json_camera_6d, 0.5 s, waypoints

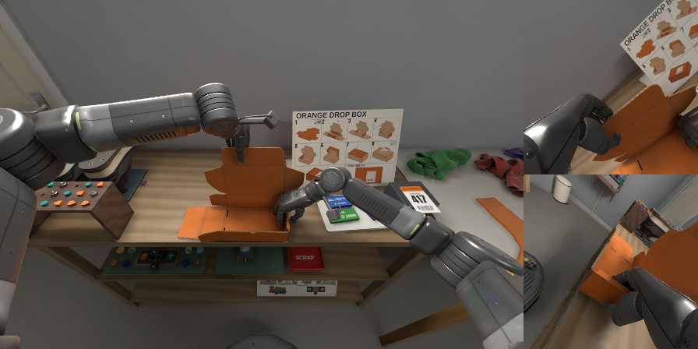R 84 155 671, -7 72 69, -100 -8 -1, 3, tips 18 40 122, 29 57 124, 5 58 124, -12 59 121, -27 59 109. L -55 -57 581, 0 69 72, -11 72 -69, 23, tips 15 -28 124, 21 -66 125, 4 -65 125, -13 -66 121, -27 -68 109. Base. Head 0 42. Camera 1409, 0 -72 -69
{"right": {"position": [0.084, 0.155, 0.671], "rotation": [-0.047, 0.687, -0.725, -0.996, -0.083, -0.014], "gripper": 0.003, "thumb": [0.018, 0.040, 0.122], "index": [0.029, 0.057, 0.124], "middle": [0.005, 0.058, 0.124], "ring": [-0.012, 0.059, 0.121], "little": [-0.027, 0.059, 0.109]}, "left": {"position": [-0.055, -0.057, 0.581], "rotation": [0.994, 0.079, -0.082, -0.113, 0.718, -0.687], "gripper": 0.023, "thumb": [0.015, -0.028, 0.124], "index": [0.021, -0.066, 0.125], "middle": [0.004, -0.065, 0.125], "ring": [-0.013, -0.066, 0.121], "little": [-0.027, -0.068, 0.109]}, "base": [0.000, 0.000, 0.000], "head": [0.002, 0.731]}

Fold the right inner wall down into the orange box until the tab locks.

{"right": {"position": [0.111, 0.168, 0.664], "rotation": [0.121, 0.682, -0.722, -0.992, 0.048, -0.120], "gripper": 0.000, "thumb": [0.019, 0.069, 0.106], "index": [0.020, 0.039, 0.115], "middle": [0.005, 0.050, 0.120], "ring": [-0.012, 0.058, 0.120], "little": [-0.025, 0.058, 0.108]}, "left": {"position": [-0.040, -0.028, 0.549], "rotation": [0.998, -0.046, 0.049, 0.067, 0.723, -0.687], "gripper": 0.023, "thumb": [0.015, -0.028, 0.124], "index": [0.022, -0.066, 0.125], "middle": [0.004, -0.065, 0.126], "ring": [-0.013, -0.065, 0.121], "little": [-0.028, -0.068, 0.109]}, "base": [0.000, 0.000, 0.000], "head": [0.002, 0.731]}
